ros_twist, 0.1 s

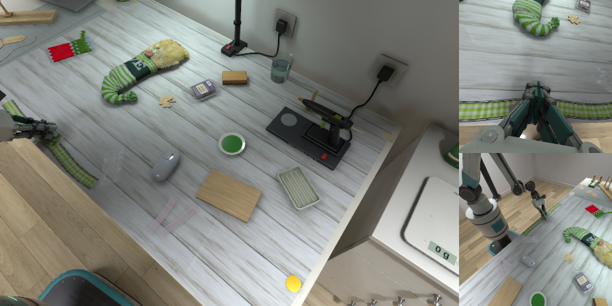R 547 228 801, 60 -21 -78, -33 -95 0, 1. Camera 405 -492 1463, 45 25 -86, 49 -87 0

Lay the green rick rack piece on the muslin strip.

twist: {linear: {x: 0.000, y: 0.000, z: 0.000}, angular: {x: 0.00, y: 0.00, z: 0.00}}
gripper: {position: 0.018}
